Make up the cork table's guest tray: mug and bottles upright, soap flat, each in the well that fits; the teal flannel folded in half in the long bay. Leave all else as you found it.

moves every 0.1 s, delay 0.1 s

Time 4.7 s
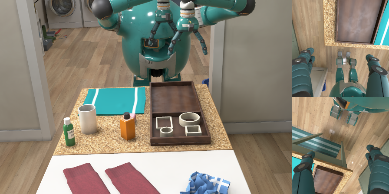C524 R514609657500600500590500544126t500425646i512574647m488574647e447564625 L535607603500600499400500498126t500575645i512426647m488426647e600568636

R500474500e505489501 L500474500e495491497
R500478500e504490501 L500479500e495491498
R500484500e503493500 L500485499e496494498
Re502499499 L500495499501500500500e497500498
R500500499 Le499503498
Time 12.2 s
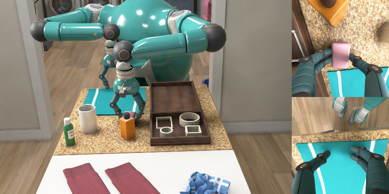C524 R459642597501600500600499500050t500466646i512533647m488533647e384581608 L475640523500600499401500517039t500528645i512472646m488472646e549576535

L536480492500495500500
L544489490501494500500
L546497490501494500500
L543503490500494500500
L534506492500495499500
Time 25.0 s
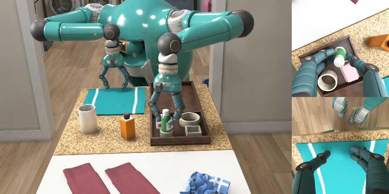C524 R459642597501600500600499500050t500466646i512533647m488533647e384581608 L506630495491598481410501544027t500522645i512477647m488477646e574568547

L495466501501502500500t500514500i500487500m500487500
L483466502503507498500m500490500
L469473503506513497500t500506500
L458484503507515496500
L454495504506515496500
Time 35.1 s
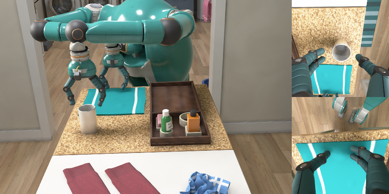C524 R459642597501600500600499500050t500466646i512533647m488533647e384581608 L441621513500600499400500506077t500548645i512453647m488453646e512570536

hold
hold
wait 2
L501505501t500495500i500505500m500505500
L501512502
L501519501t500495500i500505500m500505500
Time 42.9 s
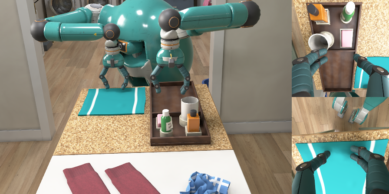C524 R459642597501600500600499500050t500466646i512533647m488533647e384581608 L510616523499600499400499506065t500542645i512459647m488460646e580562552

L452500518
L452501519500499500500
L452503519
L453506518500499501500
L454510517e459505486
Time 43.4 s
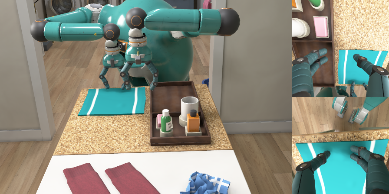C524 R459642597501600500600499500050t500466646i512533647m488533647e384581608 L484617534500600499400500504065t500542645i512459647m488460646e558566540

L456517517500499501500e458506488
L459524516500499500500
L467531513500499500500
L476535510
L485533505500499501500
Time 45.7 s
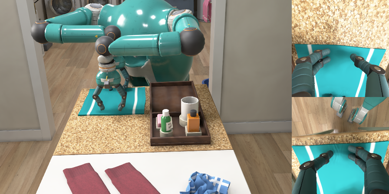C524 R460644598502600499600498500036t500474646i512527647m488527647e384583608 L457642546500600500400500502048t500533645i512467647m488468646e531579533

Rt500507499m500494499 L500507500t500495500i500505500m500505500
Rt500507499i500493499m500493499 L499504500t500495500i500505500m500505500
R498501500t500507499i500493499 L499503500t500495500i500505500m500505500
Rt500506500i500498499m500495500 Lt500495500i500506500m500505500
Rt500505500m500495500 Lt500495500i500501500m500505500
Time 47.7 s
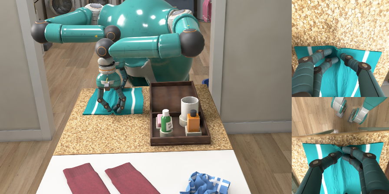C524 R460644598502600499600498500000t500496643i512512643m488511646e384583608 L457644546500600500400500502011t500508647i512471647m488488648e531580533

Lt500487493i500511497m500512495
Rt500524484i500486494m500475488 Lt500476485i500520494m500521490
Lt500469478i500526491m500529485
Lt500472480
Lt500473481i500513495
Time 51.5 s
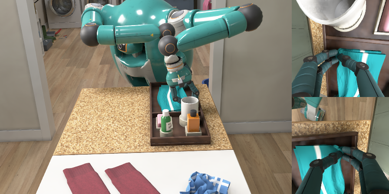C524 R531640591529596500596471502000t500497643i512512643m488511646e438584594 L529640540527596500404527501000t500500644i512486643m488489648e584565555

Rt500522485i500487494m500476488 Lt500476483i500512496m500527486
Rt500509494i500496499m500488494 Lt500490492i500504499m500515492
R500499500t500487501i500509502m500507499 L500499500t500515500i500492502m500494498
Rt500474503i500517503m500517500 Lt500526501i500485503m500483499
R498495500t500472503i500518503m500520501e499493500 L498495500t500531503i500484504m500480500
R496490500i500511502m500514501 L497489500t500521502i500490502
R494480500t500488500m500506500 L494480500m500494500
R491470500t500496500m500501500 L491471500t500501500i500499500
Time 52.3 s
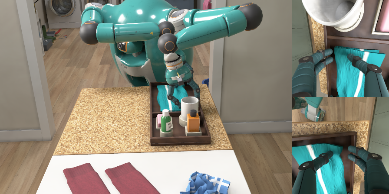C524 R530638591529596500596471502040t500471645i512528647m488528647e438582594 L528637539527596500404527501041t500529646i512471647m488472647e583564555

R488462501t500501500 L487463500
R484460501t500503500 L483460500i500501500
R480463500 L479464499t500499500
R477471500t500502500 L476472499
R477480500 L477480499
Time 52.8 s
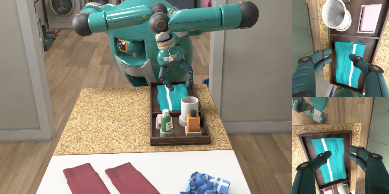C524 R522619591529596499596471501043t500469645i512529647m488529646e431573594 L520618540527596499404527501043t500531646i512471647m488470646e578562551

R480486500 L480487499e482496489
R486491500e487495501 L486492500
R491496500e493496501 L491495500
R496498500e496496501
Re500499500
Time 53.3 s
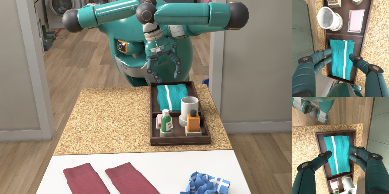C524 R513612591529596499596471501042t500470645i512529647m488529646e422570594 L511611540528596500404528501042t500530646i512471647m488470646e569561546

L500501500
hold
hold
hold
hold
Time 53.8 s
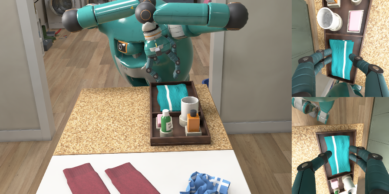C524 R512611591529596499596471501042t500470645i512529647m488529646e422570594 L510611539528596500404528501042t500530646i512471647m488470646e569562545

hold
hold
hold
hold
hold
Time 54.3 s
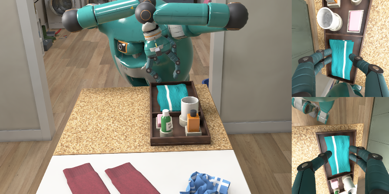C524 R512611591529596499596471501042t500470645i512529647m488529646e422570594 L510611539528596500404528501042t500530646i512471647m488470646e569562545

hold
hold
hold
hold
hold
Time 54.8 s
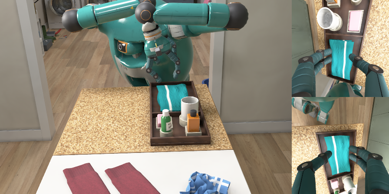C524 R512611591529596499596471501042t500470645i512529647m488529646e422570594 L510611539528596500404528501042t500530646i512471647m488470646e569562545

done
